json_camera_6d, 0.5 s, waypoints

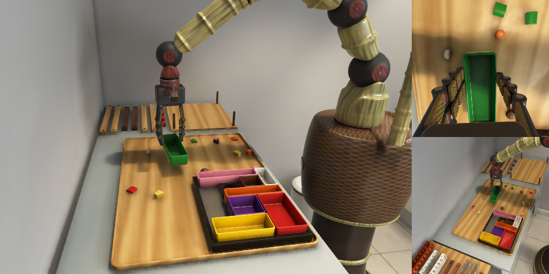R -121 -1 1098, -2 92 40, 96 -10 28, 57. Base. Camera 1379, 3 -92 -39
{"arm": {"position": [-0.121, -0.001, 1.098], "rotation": [-0.295, -0.387, 0.874, 0.955, -0.096, 0.281], "gripper": 0.057}, "base": [0.000, 0.000, 0.000]}

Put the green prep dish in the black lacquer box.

{"arm": {"position": [-0.068, -0.001, 0.993], "rotation": [-0.287, -0.384, 0.877, 0.958, -0.094, 0.272], "gripper": 0.052}, "base": [0.000, 0.000, 0.000]}
